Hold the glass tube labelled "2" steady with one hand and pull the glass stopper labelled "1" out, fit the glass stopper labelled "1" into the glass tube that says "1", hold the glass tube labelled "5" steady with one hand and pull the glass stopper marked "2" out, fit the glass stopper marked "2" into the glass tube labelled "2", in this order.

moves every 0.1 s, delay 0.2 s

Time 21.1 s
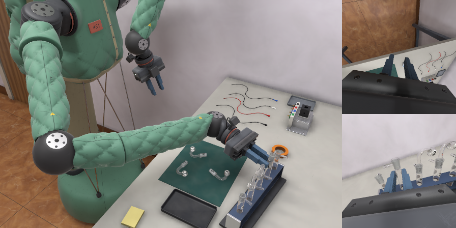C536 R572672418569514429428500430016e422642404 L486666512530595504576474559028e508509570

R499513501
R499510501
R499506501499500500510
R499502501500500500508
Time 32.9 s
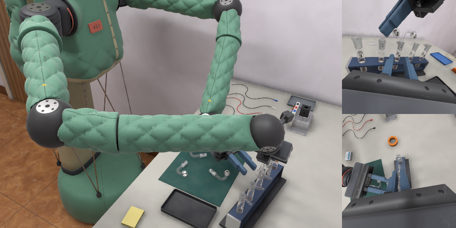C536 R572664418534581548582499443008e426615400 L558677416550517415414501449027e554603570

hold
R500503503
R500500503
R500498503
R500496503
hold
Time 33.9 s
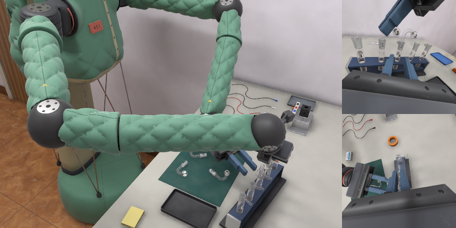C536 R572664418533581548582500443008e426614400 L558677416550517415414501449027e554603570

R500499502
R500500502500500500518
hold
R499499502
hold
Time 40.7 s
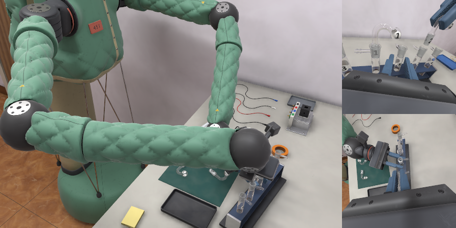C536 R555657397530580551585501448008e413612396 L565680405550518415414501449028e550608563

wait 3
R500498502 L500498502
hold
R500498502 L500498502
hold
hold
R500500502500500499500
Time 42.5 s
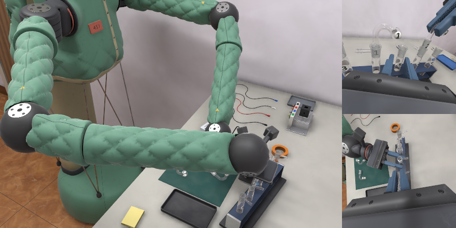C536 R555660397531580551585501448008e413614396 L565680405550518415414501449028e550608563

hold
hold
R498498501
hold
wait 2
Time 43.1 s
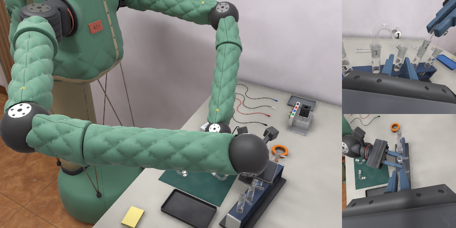C536 R555660397531580551585501448008e413614396 L565680405550518415414501449028e550608563

R500502502
R500506502e512503503
R499508502e511505503
R499506501
R499505501
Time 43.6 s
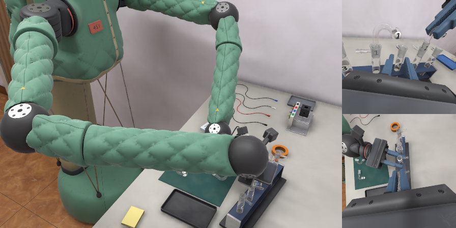C536 R555662398531580551585501448008e413614396 L565680405550518415414501449028e550608563

R499505502
R499504502
R500505502
R500505501
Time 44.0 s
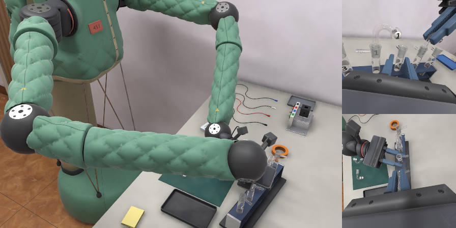C536 R555664397531580551585501448008e413615396 L565680405550518415414501449028e550608563

R500505502
R500505502
hold
R500502502
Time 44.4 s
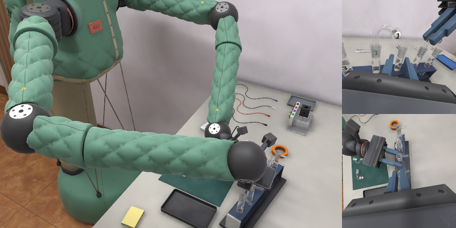C536 R555665397531580552585501448008e413615396 L565680405550518415414501449028e550608563

R500500502
R500497502
R499496502
R499495502
hold
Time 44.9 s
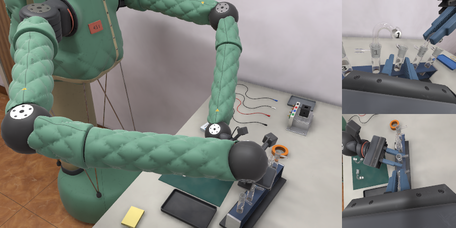C536 R555664397530580551585501448008e413615396 L565680405550518415414501449028e550608563

hold
hold
hold
R500500502
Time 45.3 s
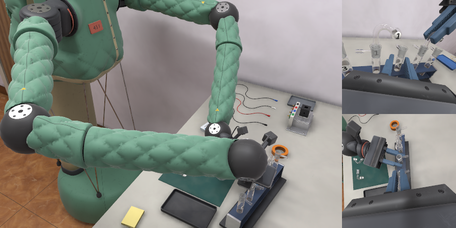C536 R555664397531580551585501448008e413615396 L565680405550518415414501449028e550608563

R500502502500500500518
hold
hold
hold
R499498501
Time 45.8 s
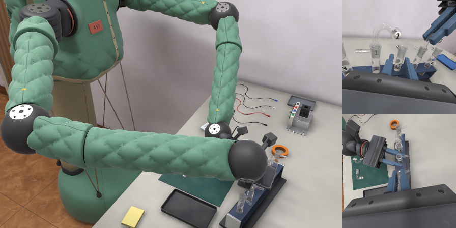C536 R555665397531580551585501448020e413615396 L565680405550518415414501449028e550608563

hold
hold
hold
R496489496 L492496512
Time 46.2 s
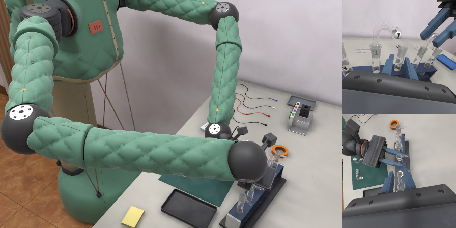C536 R555665397531580551585501448026e413615396 L565680405550518415414501449028e550608563

R493480492501501499500 L484495521501500501500
R494475497503503493500 L476497524505500503500e503484503
R498479507507506487500 L469502519511499506500
R500484514509509483500e477515497 L465507512518498509500
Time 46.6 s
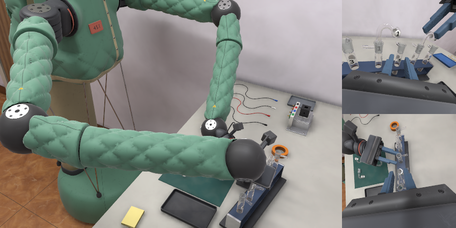C536 R553659395535578552584499446026e409614395 L559679412550521416414501449028e552603567

R504487519511512481500e474517498 L463510507523498511500
R505490521512514480500 L463510509525497512500e474457469
R506492521512516481500 L463508515525496512500e479471477
R506493522512517482500 L462502526522495513500e484475484
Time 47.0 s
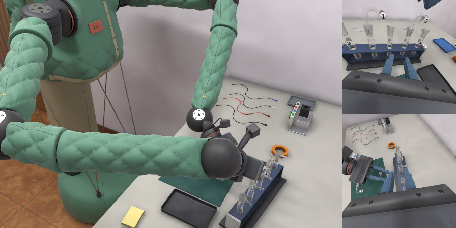C536 R554654402561558554573487433026e395620394 L545683416547551428415504447028e546585559

R506493521511518483500 L463495535518492512500
R505496520511520484500 L466488544514490510500
R504498518512521485500 L468485548511489508500
R505502517512521486500 L472483551509488507500
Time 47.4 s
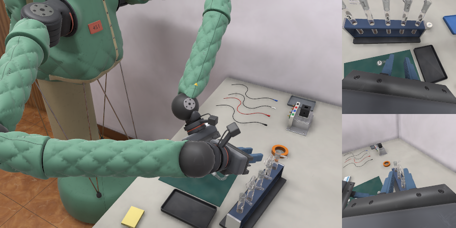C536 R557652411587529540545485412026e384626394 L529682432543576451421505439028e542571558

R505505517511522487500 L474484552508488507500e501480511
R505510516511524489500 L473487554508488507500e501481512
R505512515510525492500 L472490554507487507500
R505516515508526495500e523495499 L470497553504486506500
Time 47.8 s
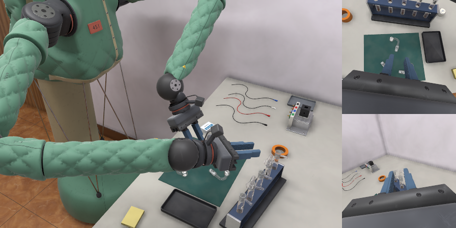C536 R559655416598511516517494402026e380630395 L519676450543583465430506428028e543560565

R505520513506526498500 L471502551501484504500
R504526512504526502500 L470508550500483503500
R504526510503527504500 L468512549499483503500e502509497
R505526510501526505500 L469516547499483502500e502512494
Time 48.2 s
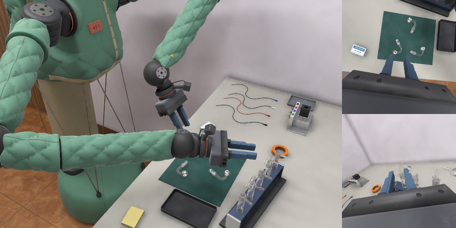C536 R561663421598507480480503402026e390629395 L507677472544587476447503415028e544557569

R506526512501526504500 L469518546499483502500e501515492
R505520509500523503500 L472521538499487502500
R504515508499519502500 L474523529500491502500
R503508505499513502500 L481520518500495501500
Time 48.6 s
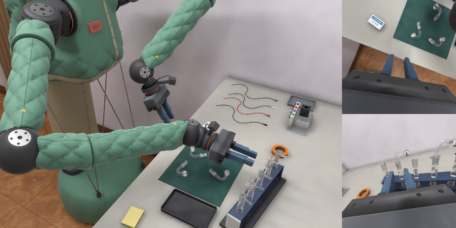C536 R563675424584513448447502415026e407636399 L495685490545588484467500406028e545562567

R502505504500509501500 L488514509
R501501501500506500500 L493508505
L496504503
R501498502 L498501502
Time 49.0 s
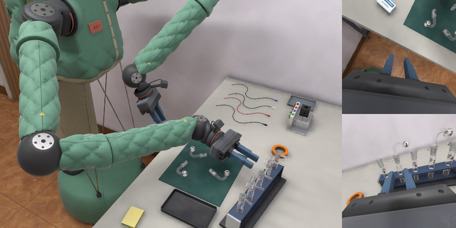C536 R564678425575514436435501424026e414640402 L489692495545588486471500404028e544567563

R500498502500501500500 L499500501
hold
L499499501
R500498501
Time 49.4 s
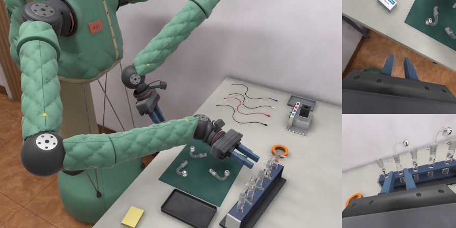C536 R564678425574515435434501425026e415641402 L489693495545588486471500404028e544568563

hold
hold
hold
L499499501
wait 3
R505499496
R512500491
R516501488
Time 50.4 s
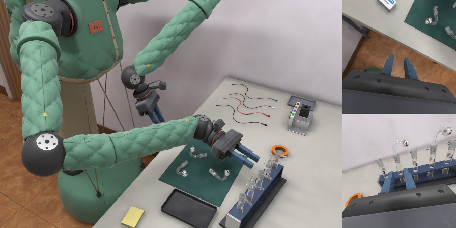C536 R564678425574514435434501425026e416641402 L489693495545588486471500404028e544568563

R515501489499500500500e512500504
R511500491e510500503
R507499494e508501503 L499499501
R504500497e506504503
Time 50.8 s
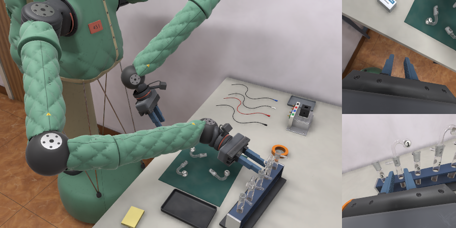C536 R571679420574514435434500425026e419640403 L489693495545588486471500404028e544568563

R503498499500500499500e505502502
hold
hold
hold
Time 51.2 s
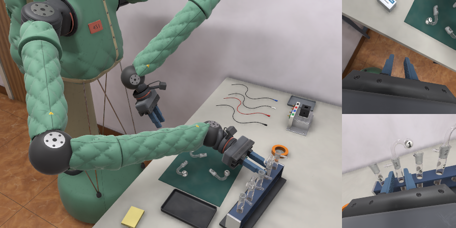C536 R573679418575513435434501425026e420640403 L489693495545588486471500404028e544568563

R499498501500500500474
hold
R500498501
hold
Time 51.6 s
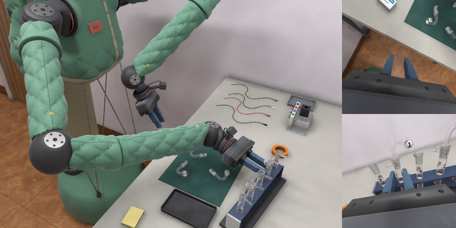C536 R573679418575514435434501425016e420640403 L489693495545588486471500404028e544568563

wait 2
R500486501
R500472501
R499461501
R500457501500499499500
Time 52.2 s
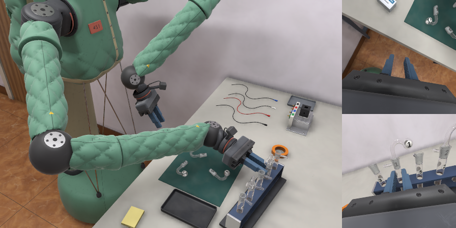C536 R573675418574514435434501425016e420638402 L489693495545588486471500404028e544568563

R502459498503497495500
R504460494507494489500e490491495
R505466489511489482500e480498494
R507466486515485477500e476505495
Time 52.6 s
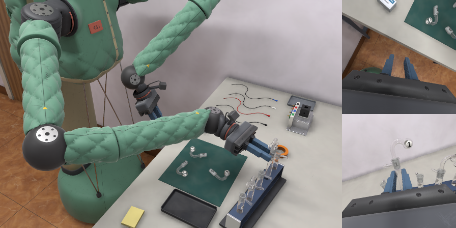C536 R573660417577512437436506423016e416633400 L489693495545588486471500404028e544568563

R507469484518482476500e473510496
R507469486519479478500
R506472487520477481500
R506474489521476485500
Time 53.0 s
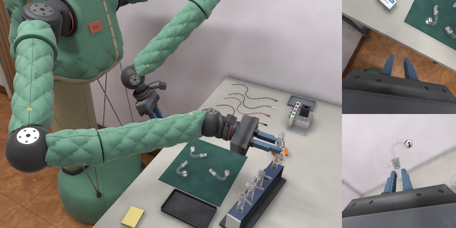C536 R577646410592496460466545418016e405635398 L489693495545588486471500404028e544568563

R507477491521475489500
R507479492522474492500
R507485493522473497500
R506490492521474502500
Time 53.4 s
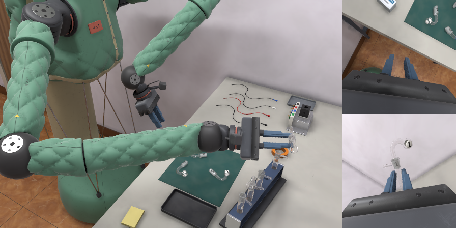C536 R580637406598488487499569428016e399644400 L489693495545588486471500404028e544568563

R505495491522476507500e518520511
R504499493521478512500e520495502
R504505494518481518500e521473494
R504510493516485524500e522461491
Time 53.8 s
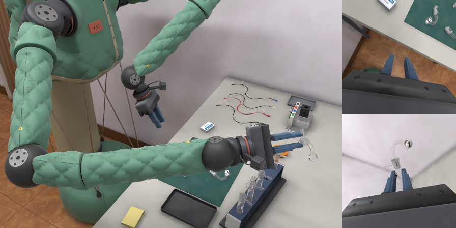C536 R582635401597493522515591461016e403651403 L489693494545588486471500404028e544568563

R503515492514490528500e522455491
R502520493512493529500e524456494
R501522493510497530500e527459497
R501524494508500531500e529465501
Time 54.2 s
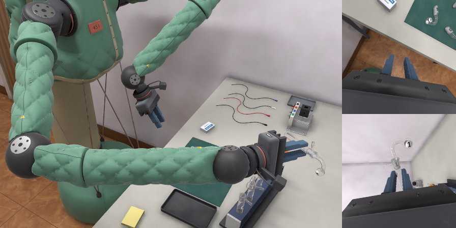C536 R584641398591517539490598481016e410632398 L489693495545588486471500404028e544568563

R500525495507503531500e533467503
R500526495507506532500
R500526497506508531500
R499527498505509531500
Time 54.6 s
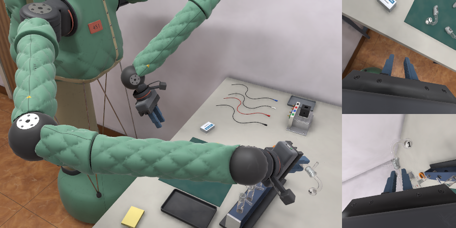C536 R584652395576548543449586494016e419617398 L489693495545588486471500404028e544568563

R499527499504511531500
R499527500503512531500
R498528501501513531500
R498529502500514531500
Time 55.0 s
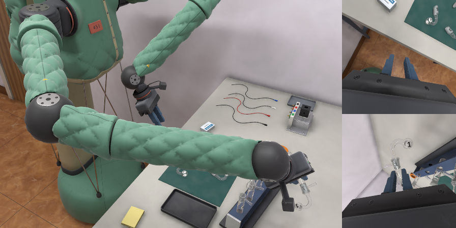C536 R584666394551577538415551512016e432607402 L489693495545588486471500404028e544568563

R497529504499515530500
R497529506498516530500
R497529508496516530500
R497528510495515528500
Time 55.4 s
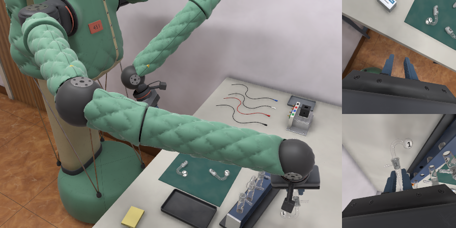C536 R583679394521593530406511532016e450603411 L489693495545588486471500404028e544568563

R496525510495513524500
R495522509496510520500
R496518507498506512500
R496515506
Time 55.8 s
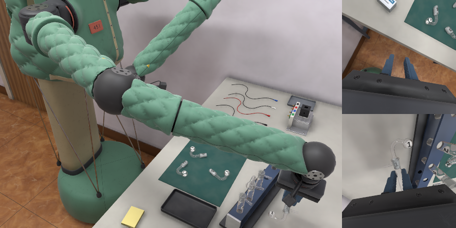C536 R582689396494597523414483548016e468606423 L489693495545588486471500404028e544568562

R496509503
R497504503
R498502503
hold
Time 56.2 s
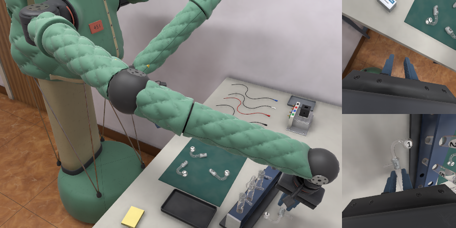C536 R581695398488597523417478551016e470608425 L489693495545588486471500404028e544568562

R499499502
hold
hold
R498504501499500500500
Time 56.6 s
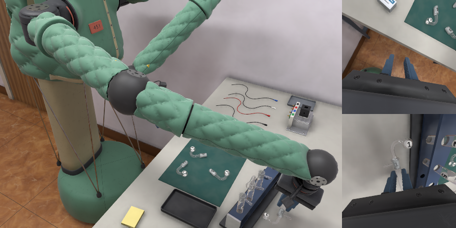C536 R581696398488597523417478551016e470609425 L489693495545588486471500404028e544568562

R499509501
R499510502
R499506502
R499503502
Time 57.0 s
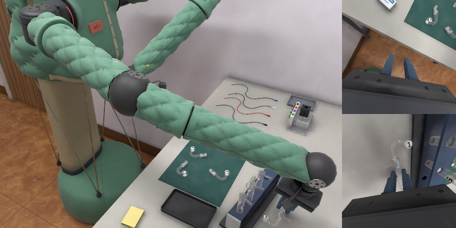C536 R581699398488597522417478551016e471611426 L489693495545588486471500404028e544568562

R499501502500500499510
R498499502500500499507
R498498501499500500500
hold
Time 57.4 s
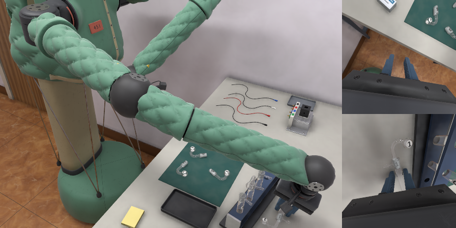C536 R581701398489597522417478551026e470612426 L489693495545588486471500404028e544568562

hold
hold
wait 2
R500486500
R502473498500500500511
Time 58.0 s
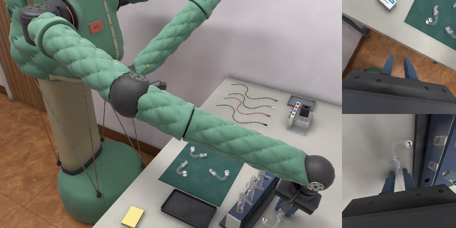C536 R581701398488597522417478551023e471612426 L489693495545588486471500404028e544568562

R504460496
R504455495500500500522
R503450494497500496500
R499449495494500493509e490473492
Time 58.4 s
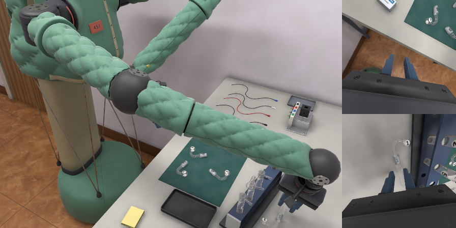C536 R583687396489597522417479551045e471605426 L489693495545588486471500404028e544568562

R493449495490500489500e474465480
R491453497489500488505e469469480 L499498501
R491460498491500488500e474475484
R493471500493500491500e484486491
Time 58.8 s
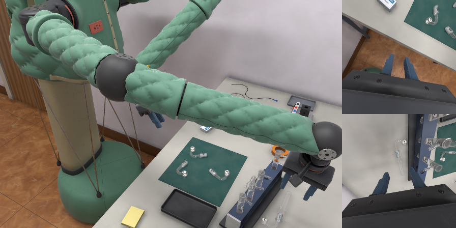C536 R582670394500599512415494553059e457588416 L489693495545588486471500404028e544568562

R496481501495500494500
R498488501497500497500 L501499501
R499494501
hold
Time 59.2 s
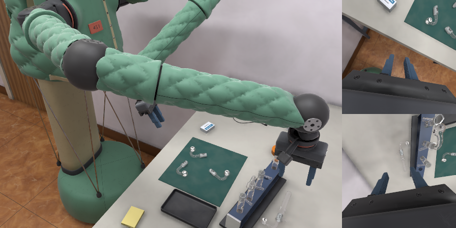C536 R580659393512599502415509553059e449581412 L489693495545588486471500404028e544568563

hold
R498497502
hold
L499498501
